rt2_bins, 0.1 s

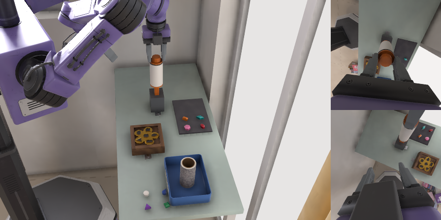R 338 0 272, 49 8 -87, 16 -99 0, 68. L 498 -78 246, 0 0 -100, 93 -38 0, 42. Base. Camera -57 -1054 980, 39 64 -66, 86 -52 1

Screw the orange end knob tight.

0 128 128 128 128 128 128 71 128 128 128 128 128 171 142 128 128 128
